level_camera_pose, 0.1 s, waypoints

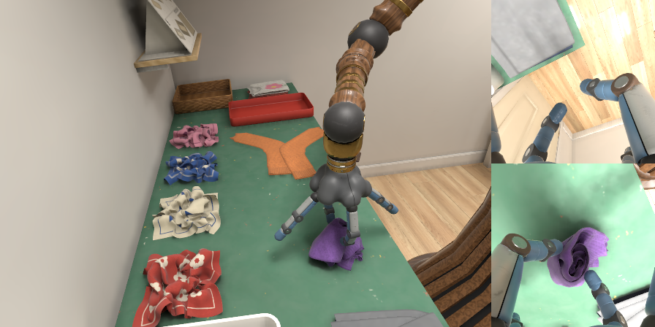R 165 573 594, 0 100 0, 21 0 -98, 53, tips 0 -34 179, 146 0 158, 0 39 179, -146 0 157. L 302 375 73, 0 100 0, 92 0 39, 35, tips 0 28 179, 146 0 157, 0 -27 178, -143 0 160. Base. Camera 644, -5 52 85, 99 10 0
R541643399500600500521500402053t500500500i500500500m500500500r500500500 L576594268500600500592500539035t500500500i500500500m500500500r500500500 B500500500

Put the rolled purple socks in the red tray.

R541643399500600501521501402036t500510500m500491500 Lt500501500r497500497
